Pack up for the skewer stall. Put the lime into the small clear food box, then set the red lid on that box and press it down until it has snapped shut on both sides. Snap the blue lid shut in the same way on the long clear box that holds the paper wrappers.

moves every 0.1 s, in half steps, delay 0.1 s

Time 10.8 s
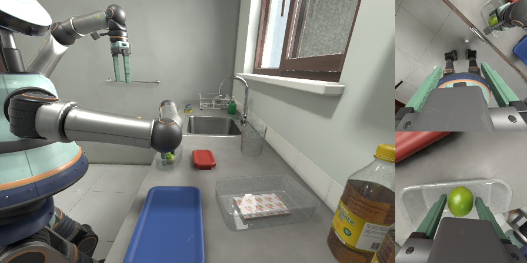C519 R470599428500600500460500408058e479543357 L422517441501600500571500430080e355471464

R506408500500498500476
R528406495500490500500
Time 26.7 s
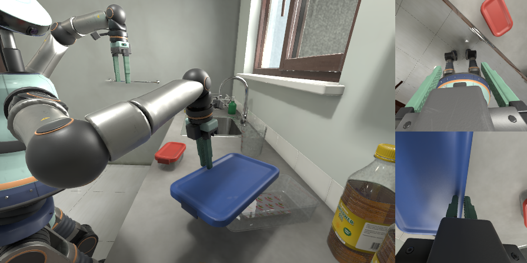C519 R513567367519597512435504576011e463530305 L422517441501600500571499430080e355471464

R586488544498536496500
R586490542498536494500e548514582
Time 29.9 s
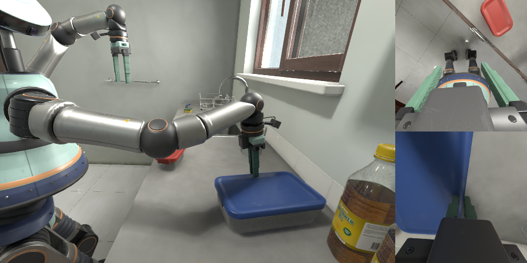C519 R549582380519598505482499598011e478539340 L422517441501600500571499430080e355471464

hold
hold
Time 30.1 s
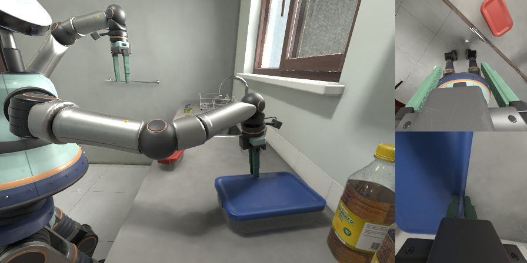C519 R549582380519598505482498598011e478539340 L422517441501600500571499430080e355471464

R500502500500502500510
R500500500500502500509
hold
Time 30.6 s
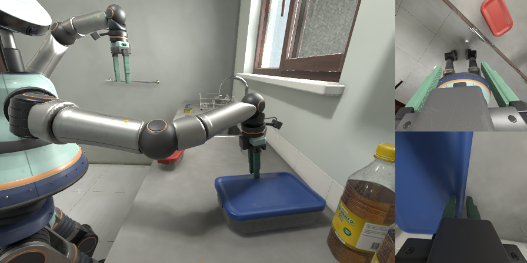C519 R549582380519598505483498598020e478539340 L422517441501600500571500430080e355471464

R503480486
R509462470498500502500
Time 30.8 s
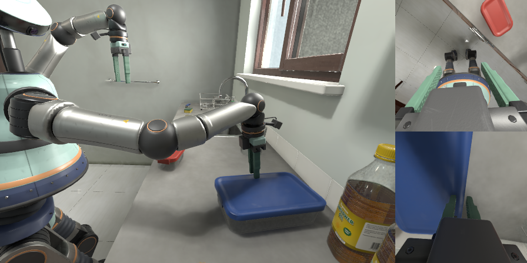C519 R549581378519598505483498598020e478538340 L422517441501600500571500430080e355471464

R515472443496500504500
R520492423496500506480
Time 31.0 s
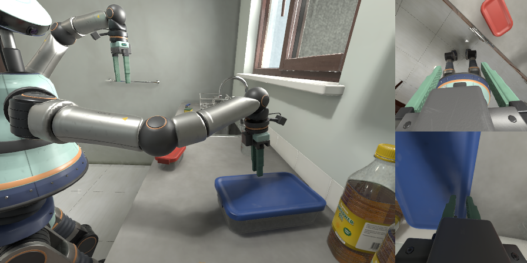C519 R551577373517598504483499598020e479536340 L422517441501600500571499430080e355471464

R520510425496500504500
R515522445496500502500
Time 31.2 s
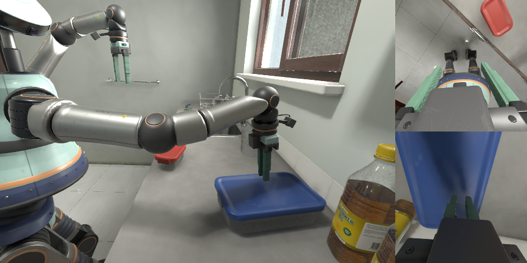C519 R553578364515599503483500598008e478535339 L422517441501600500571500430080e355471464

R509528470496500502500
R503528488
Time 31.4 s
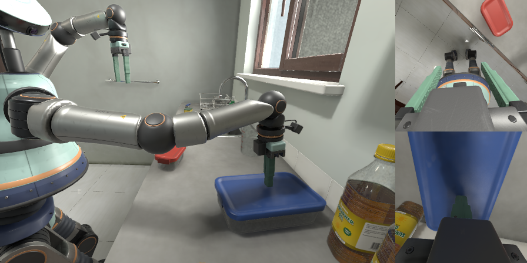C519 R554581361514599501483501598000e478535339 L422517441501600500571500430080e355471464

R502524496
R500518498
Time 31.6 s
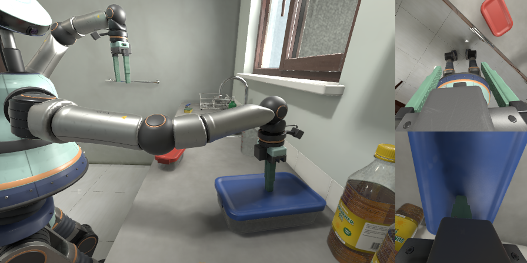C519 R554583360514599501482501598000e478536339 L422517441501600500571499430080e355471464

R500524498
R500530498
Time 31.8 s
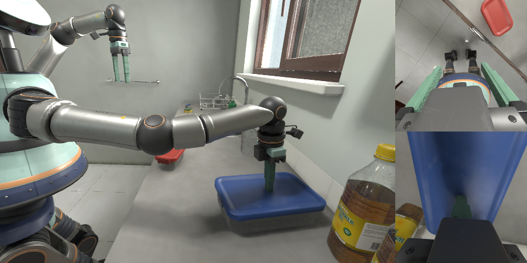C519 R554583360515599502482501598000e478536339 L421516441501600500571499430080e355471464

R500534498
R500538498
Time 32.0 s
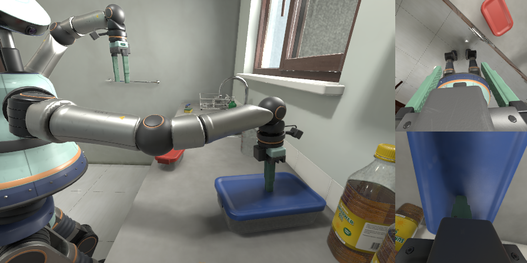C519 R554583360516599502482501598000e478536338 L421516441501600500571499430080e355471464

R500540498
hold
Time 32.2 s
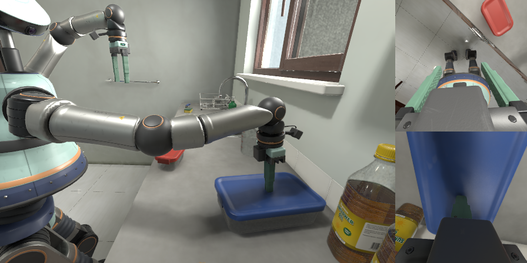C519 R554583360516599502482501598000e478536338 L421517441501600500571499430080e355471464

hold
R492502496
R482468497498500504540
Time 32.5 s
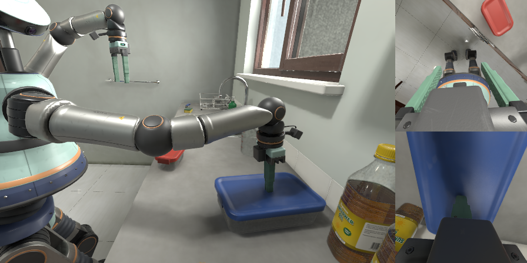C519 R554583360516599502482501598000e478536338 L421517441501600500571499430080e355471464

R470434497500500502540
R456416498500500500540
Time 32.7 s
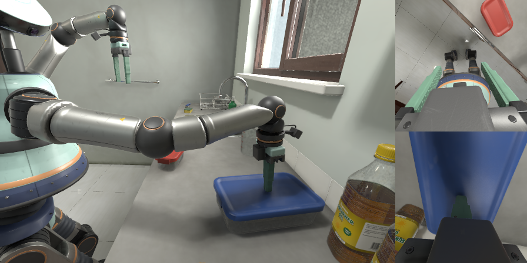C519 R552579360514599501482502598003e477535334 L423517441500600500571500430080e355472464

R448422499500500500540
R444436497500500502540
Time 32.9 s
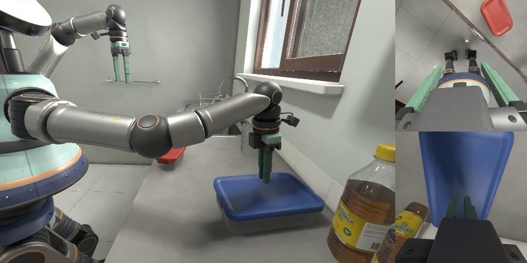C519 R546570360515599501482502598021e476533329 L422516441501600500571499430080e355471464

R444444497500500502540
R446452497500500502540
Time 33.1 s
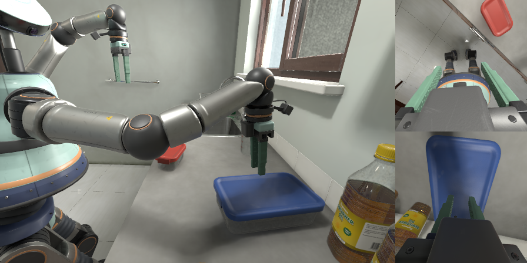C519 R540563359514599501482502598039e475532325 L422517441501600500571500430080e355471464

R466472498500500502537
R488492499
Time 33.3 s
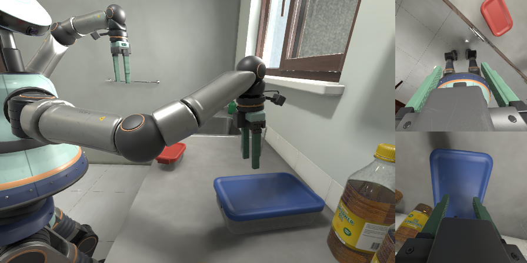C519 R535558359514599501482502598057e474531323 L422517441501600500571499430080e355471464

hold
R500502502500500500500
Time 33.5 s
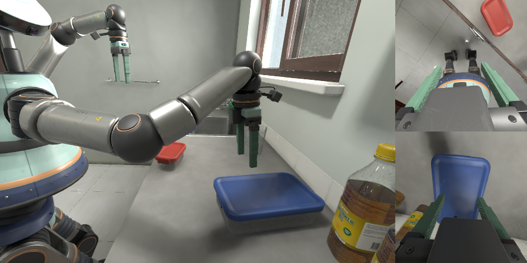C519 R534558359514599501482501598075e473531323 L422517441501600500571500430080e355471464

hold
hold
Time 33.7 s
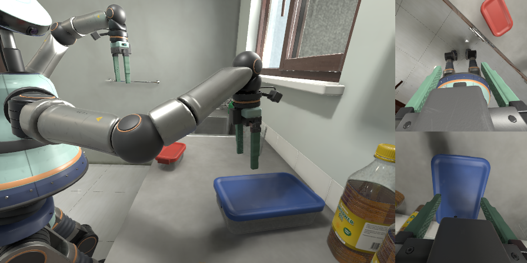C519 R534558359514599501482501598080e473531323 L422517441501600500571500430080e355471464

hold
hold
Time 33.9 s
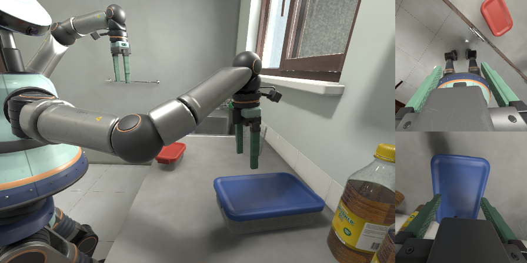C519 R534558359514599501482502598080e473531323 L422517441501600500571500430080e355471464

R500500500
hold
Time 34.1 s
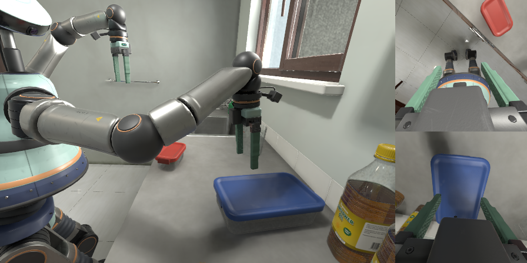C519 R534558359514599501482502598080e473531323 L422517441501600500571500430080e355471464

hold
hold
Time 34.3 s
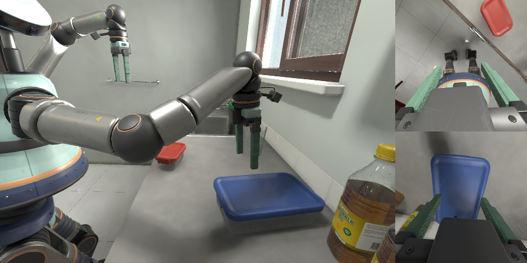C519 R534558359514599501482502598080e474531323 L422517441501600500571500430080e355471464

hold
hold
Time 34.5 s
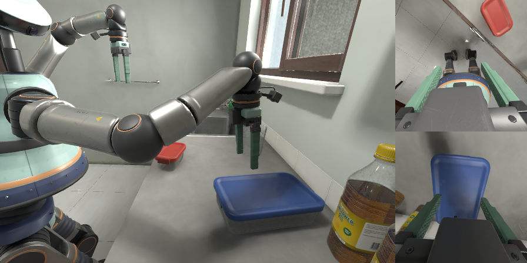C519 R534558359514599501482502598080e474531323 L422517441501600500571500430080e355471464

done
